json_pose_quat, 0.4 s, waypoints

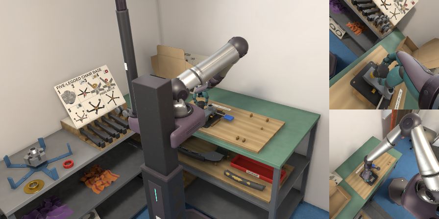R 480 167 934, -1 -1 -100, -21 98 -1, 41, tips 13 18 124, 24 74 125, 6 74 125, -10 40 62, -21 39 56. Base. Camera -884 -802 1853, 63 60 -49, 64 -76 -9
{"arm": {"position": [0.480, 0.167, 0.934], "rotation": [0.003, 0.107, -0.994, 0.003], "gripper": 0.041, "thumb": [0.013, 0.018, 0.124], "index": [0.024, 0.074, 0.125], "middle": [0.006, 0.074, 0.125], "ring": [-0.010, 0.040, 0.062], "little": [-0.021, 0.039, 0.056]}, "base": [0.000, 0.000, 0.000]}

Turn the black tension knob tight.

{"arm": {"position": [0.480, 0.166, 0.934], "rotation": [0.002, -0.391, -0.920, 0.001], "gripper": 0.026, "thumb": [0.017, 0.042, 0.119], "index": [0.022, 0.063, 0.124], "middle": [0.006, 0.063, 0.122], "ring": [-0.010, 0.040, 0.058], "little": [-0.021, 0.040, 0.053]}}
